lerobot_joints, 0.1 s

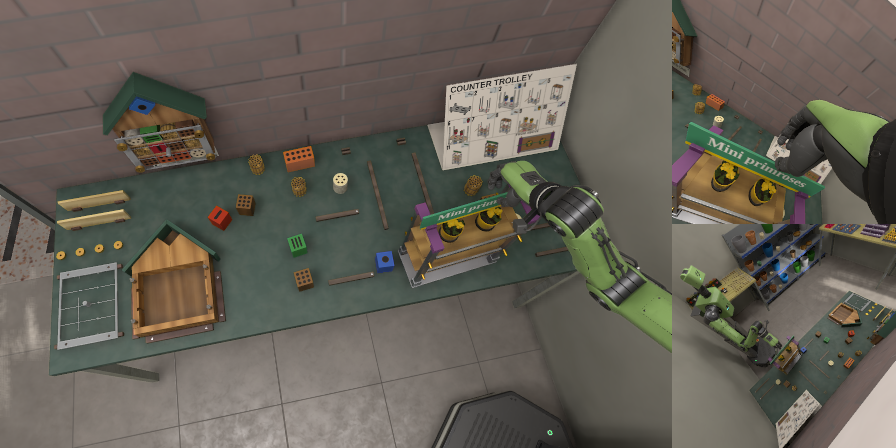R joints 38 29 109 -109 36, 574 -382 501, 14 -8 -99, 69 -70 16, 19, tips 12 32 124, 21 66 126, 4 66 126, -10 37 60. Torso joints 898. Base. Camera 643 170 1381, 20 -33 -92, -86 -52 -1
{"j1.pos": 37.6, "j2.pos": 29.0, "j3.pos": 108.5, "j4.pos": -108.7, "j5.pos": 36.1, "grip.pos": 20, "thumb_x.pos": 12.3, "thumb_y.pos": 31.7, "thumb_z.pos": 123.9, "index_x.pos": 21.5, "index_y.pos": 66.1, "index_z.pos": 125.8, "middle_x.pos": 3.8, "middle_y.pos": 66.3, "middle_z.pos": 125.5, "ring_x.pos": -9.7, "ring_y.pos": 36.5, "ring_z.pos": 60.4, "t1.pos": 898.4, "forward.pos": 0.0, "left.pos": 0.0, "turn_left.pos": 0.0}

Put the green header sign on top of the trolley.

{"j1.pos": 37.5, "j2.pos": 29.7, "j3.pos": 113.6, "j4.pos": -110.7, "j5.pos": 36.0, "grip.pos": 21, "thumb_x.pos": 12.5, "thumb_y.pos": 31.1, "thumb_z.pos": 124.0, "index_x.pos": 21.4, "index_y.pos": 66.1, "index_z.pos": 125.8, "middle_x.pos": 4.4, "middle_y.pos": 66.8, "middle_z.pos": 125.0, "ring_x.pos": -9.7, "ring_y.pos": 36.4, "ring_z.pos": 60.4, "t1.pos": 898.4, "forward.pos": 0.0, "left.pos": 0.0, "turn_left.pos": 0.0}
